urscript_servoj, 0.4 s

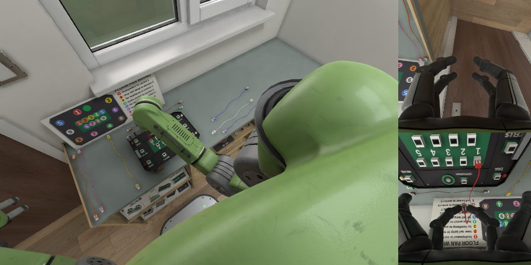R joints -18 -28 70 75 26 -107 -39, 532 -91 116, 48 0 -88, 1 100 1, 126, tips 18 -98 131, 18 103 128, -18 11 145, -18 -13 146. L joints 39 -26 68 79 53 -117 -75, 474 435 147, 49 8 -87, -17 98 0, 30, tips 18 23 147, 18 -23 146, -18 -23 147, -18 23 147. Torso joints 641. Base. Camera 85 -39 731, 39 -29 -87, -60 -80 0
servoj([-0.3094, -0.4970, 1.2147, 1.3044, 0.4527, -1.8757, -0.6823]) # right
rq_move(0) # right
set_thumb([0.018, -0.098, 0.131]) # right
set_index([0.018, 0.103, 0.128]) # right
set_middle([-0.018, 0.011, 0.145]) # right
set_ring([-0.018, -0.013, 0.146]) # right
servoj([0.6748, -0.4499, 1.1923, 1.3806, 0.9247, -2.0365, -1.3109]) # left
rq_move(195) # left
set_thumb([0.018, 0.023, 0.147]) # left
set_index([0.018, -0.023, 0.146]) # left
set_middle([-0.018, -0.023, 0.147]) # left
set_ring([-0.018, 0.023, 0.147]) # left
set_torso([0.641])
set_base([0.000, 0.000, 0.0000])

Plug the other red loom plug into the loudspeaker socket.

servoj([-0.3211, -0.4863, 1.1843, 1.2836, 0.4210, -1.8383, -0.6542]) # right
set_middle([-0.018, 0.004, 0.142]) # right
set_ring([-0.019, -0.005, 0.143]) # right
set_index([0.018, -0.023, 0.147]) # left
set_base([0.000, 0.000, -0.0002])
